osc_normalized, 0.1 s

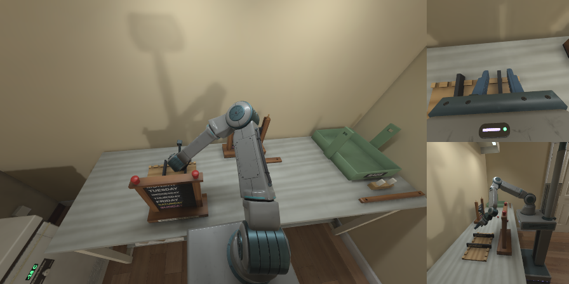R 582 243 126, 74 -2 -67, -2 -100 0, 37. Base. Camera 4 139 799, 70 -10 -71, -14 -99 0

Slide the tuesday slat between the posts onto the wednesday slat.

[0.002, 0.000, -0.095, 0.000, 0.000, 0.000, 0.33, 0.000, 0.000, 0.000]
